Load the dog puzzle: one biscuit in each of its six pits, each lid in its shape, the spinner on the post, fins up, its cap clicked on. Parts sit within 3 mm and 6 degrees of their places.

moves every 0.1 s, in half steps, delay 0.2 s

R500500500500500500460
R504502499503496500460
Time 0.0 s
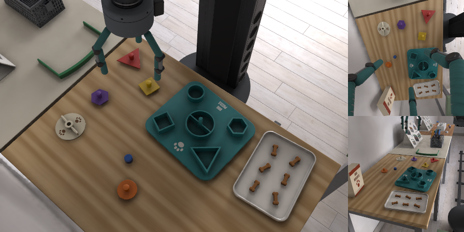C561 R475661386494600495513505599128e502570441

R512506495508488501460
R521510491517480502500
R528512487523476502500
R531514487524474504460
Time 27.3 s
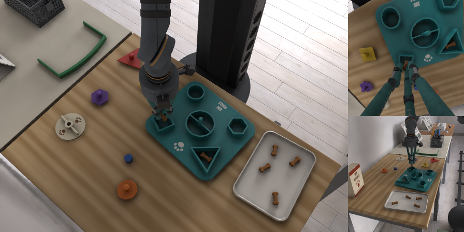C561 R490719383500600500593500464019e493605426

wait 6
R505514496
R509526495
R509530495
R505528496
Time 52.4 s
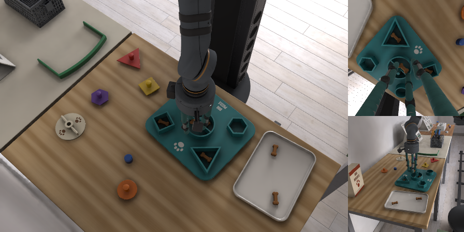C561 R512723374500600500429500430042e510603413

R500526500
R500524500
R500522500500500500500
R500514500
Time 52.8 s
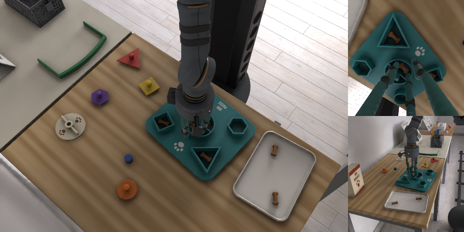C561 R512729374500600499428500430042e510608410

R500506500500500500510
R500502497500500500504
hold
R500500500
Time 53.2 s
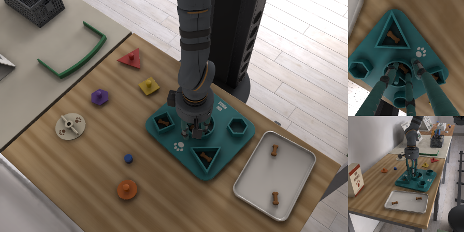C561 R512732374500600500428500430047e510610409

hold
hold
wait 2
R500474500
R500446500499500498483
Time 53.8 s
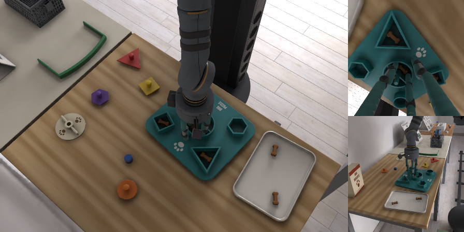C561 R512732374500600500428500430046e510610409

R505430496495498497500
R511430494489496493500
R520444489481492490500
R526458484474490488500
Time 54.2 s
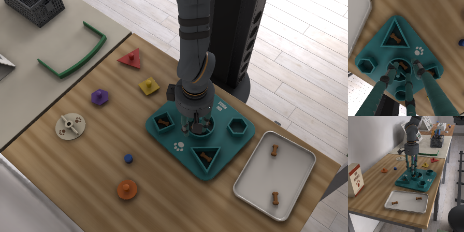C561 R513722374501600497429499430042e509603413

R527464480468490493500
R529464479467490498500
R529470481476492502500
R524478482483494504500
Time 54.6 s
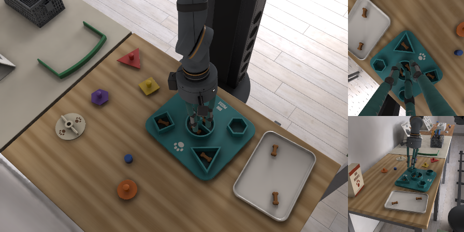C561 R518711370508597479433490426029e508594423

R520482481484494506500
R522484482483494504500e533470480
R539482478481490505500e552466465
R553480469478484511500e564476468
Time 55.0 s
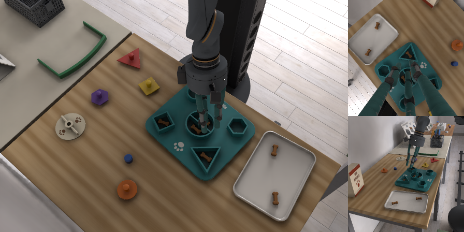C561 R523706367507593464438476425029e512589426

R559484462476480515500e566492474
R558488460476480518500
R559494462475482520500
R561498460475484523500
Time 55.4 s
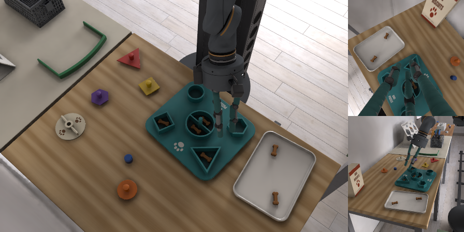C561 R533702360507586450449460424029e524584420

R562502459476488525500
R561506460476490525500
R554514465476490528500
R550522469477492529500
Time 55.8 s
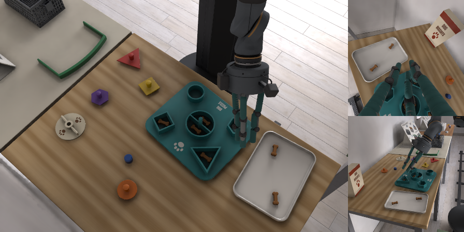C561 R546701352501577436466440428029e540588416

R556540467484492521500
R560562463493490514500
R556578464498488510500
R548584473498490507500
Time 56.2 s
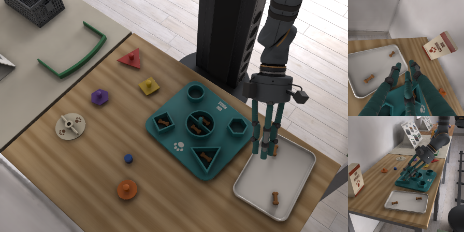C561 R558706344492566425483425436029e558600410

R536572481499492506500
R525554487500494503500
R513530494500496500500
R504512499
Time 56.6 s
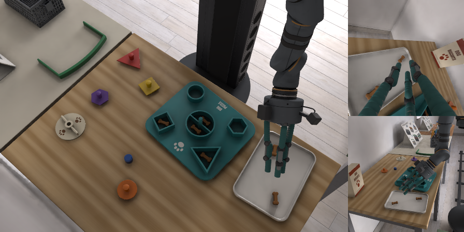C561 R568722338493564423493423436029e567618405

hold
hold
R502514483500502500500
R500526466
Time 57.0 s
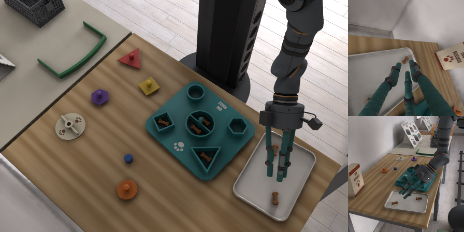C561 R570726337494564423495423436029e568622404

R499528464
R497524471
R497520477
R499516480502500499471
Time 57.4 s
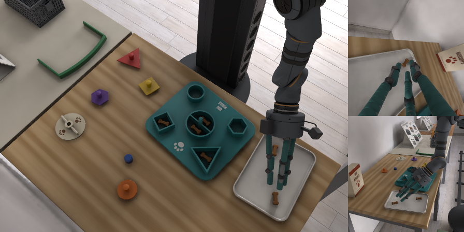C561 R570731331493564423494423436029e567627402

R500510487
R500506497500500500500
hold
hold
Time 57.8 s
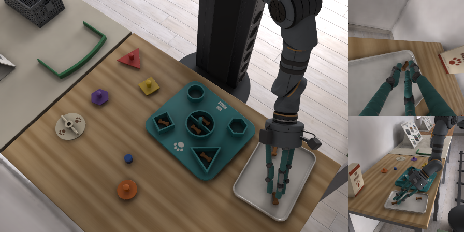C561 R570734327493565424494424436022e566631401

hold
hold
hold
hold
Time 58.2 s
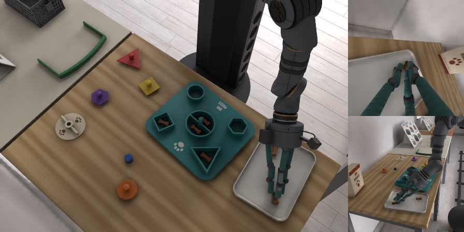C561 R570734327493564424494423436019e566631401

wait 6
R495476504
R489450515502500499500
R472444541509496495500
R455452568515494496500
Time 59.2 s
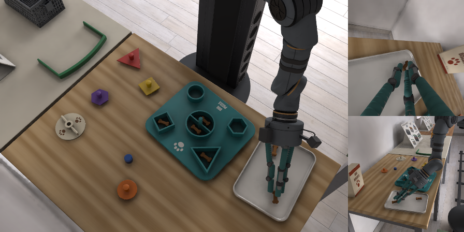C561 R569731328493564424494423436019e566629401

R444462583519494495500
R442470587522494495500
R442478590525494495500
R440484591529494497500
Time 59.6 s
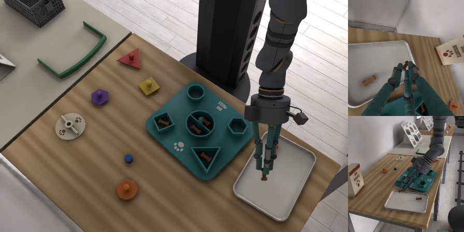C561 R559721343499572431494431428019e557612404

R439486592530496496500
R439488592530496496500
R439490592529496497500
R438490595527496498500
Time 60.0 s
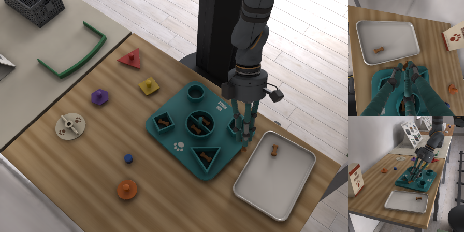C561 R546717363503584446494447416019e543598410

R440492594527496498500
R439496592528496500500
R439500592531498503500e443480534
R441506588532498504500e447486533
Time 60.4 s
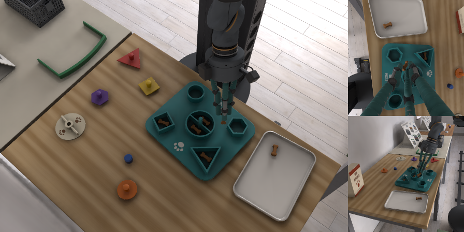C561 R533715383505593464496464407019e529589416

R447508583535498505500e457494517
R452510574536498506500e468500503
R462512555529500507500e474506500
R474510537521500503500e483510501
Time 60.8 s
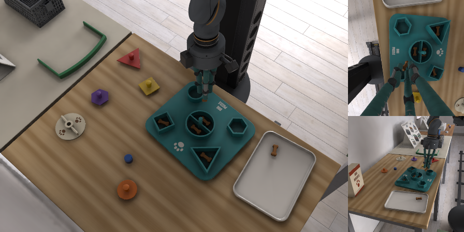C561 R521717401503599487498487401019e518586421

R487504521511500501500
hold
hold
hold
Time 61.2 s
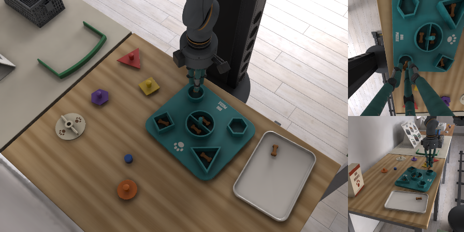C561 R516718408500600500499500400019e515587422

hold
hold
hold
hold
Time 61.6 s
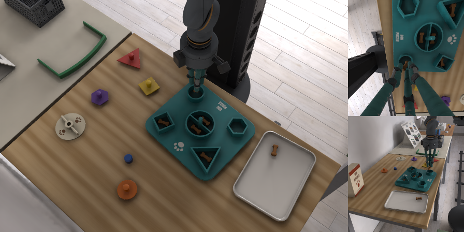C561 R516718408500600500499500400019e515587421

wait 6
R500514497
R501526494
R499530493
R499528496
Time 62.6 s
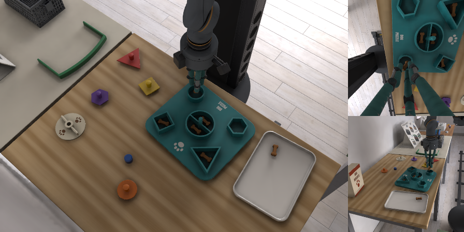C561 R516720408500600500499500400019e515588421

R499526496
R500524497
R500516497
R502506499500500500510
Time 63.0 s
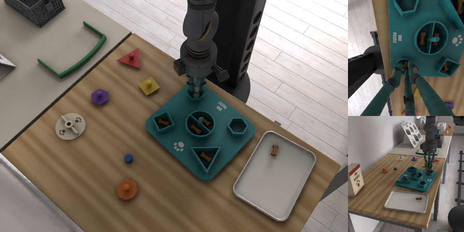C561 R516726407500600500499500400019e515594417

R500502497499500498504
hold
R500500500
hold
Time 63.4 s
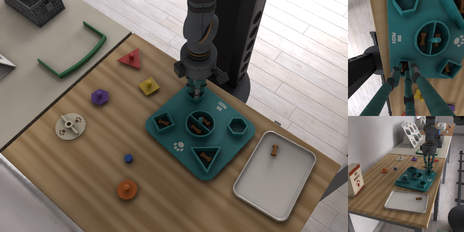C561 R516728406500600500499500400023e515596417

hold
hold
R503478497500500500506e506476492
R508458494496500501500e511456501
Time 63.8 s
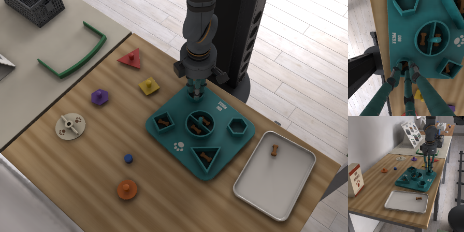C561 R516728407501600500499500400023e514596418

R527462483484504500500e522460523
R546476477473508499500e538480531
R555484473469510500500e556490521
R563490466468510503500e572500515
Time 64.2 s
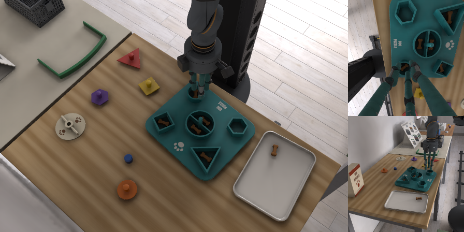C561 R520721404501600491496491400029e517590420

R565494462469510507500
R565496462471514511500
R567500462470514514500
R572504461470514514500
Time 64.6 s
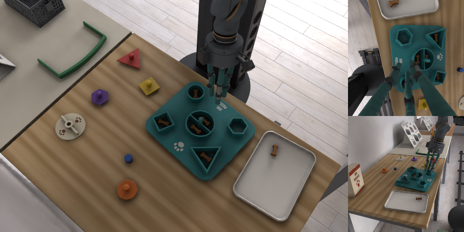C561 R534719396496595469489468406029e532589424

R572504461469514513500
R572504461468514511500
R570506463468514511500
R567508465468514511500
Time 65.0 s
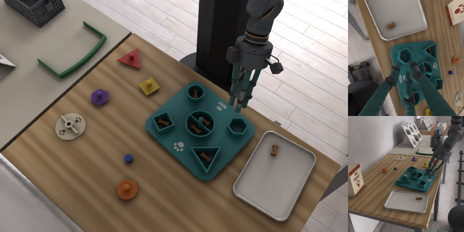C561 R549719388483585450483448417029e558596425

R564510465469512513500
R564512465472510510500
R572520464480506501500
R577526462486500493500
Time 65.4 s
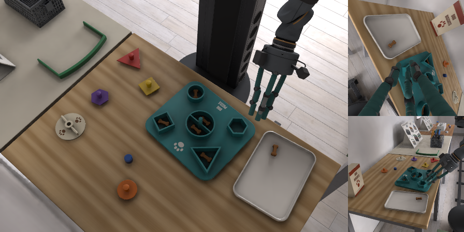C561 R563721380471570435481429432029e581609429

R564524468492498491500
R546518477496498493500
R524510488498498494500
R507504496
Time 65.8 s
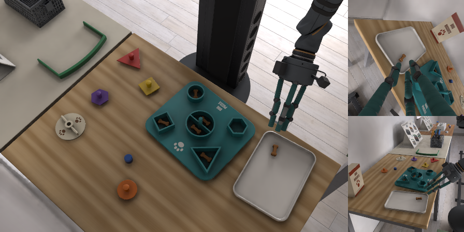C561 R577726373472565429478424439029e591619430

hold
hold
R496514485500498500500
R490528469500496500500
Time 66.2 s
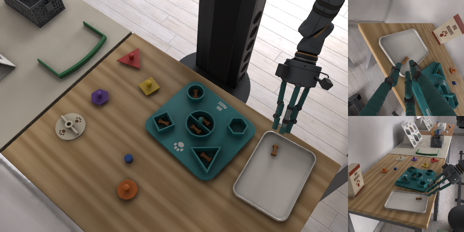C561 R579726372474565428477424440029e592620430

R488528466
R491522474
R493520479
R493518482500500500471
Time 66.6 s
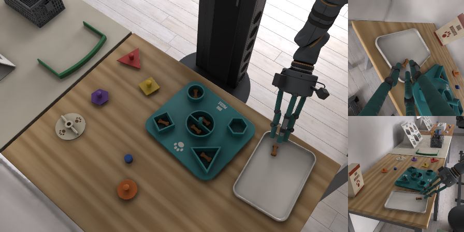C561 R577731367475565428478424439029e589625426

R495512488
R499506496
hold
hold
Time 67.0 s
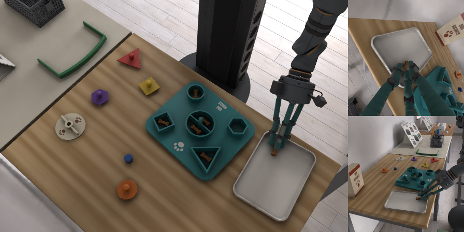C561 R576735363474565428478424439021e588629422

hold
hold
hold
hold
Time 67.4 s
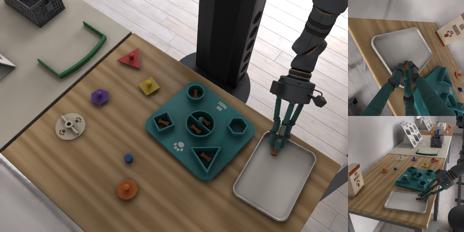C561 R576735363474565428478424439019e588629423

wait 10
R497474500500498500500
R496450501503496500500
R490446503505486503500
R482452507509474508500
R476458509510468510500
